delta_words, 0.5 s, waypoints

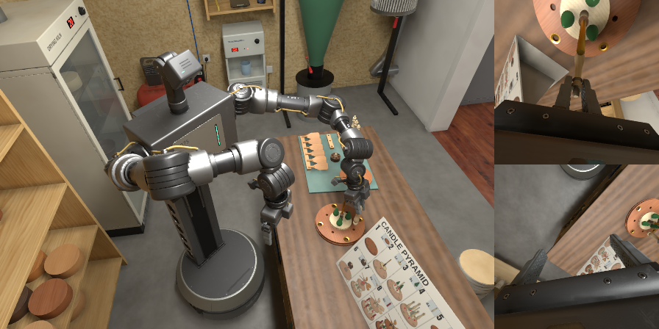R 27 798 529, 0 100 0, 48 0 87, 110. L 379 1053 757, 24 94 -24, 70 0 71, 17. Base. Camera 1219, -6 71 71, 100 8 0

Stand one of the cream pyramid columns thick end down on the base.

R right 1 away 2 tipaway 0 L left 1 down 25 near 5 tipaway 0 close 17 B500500500
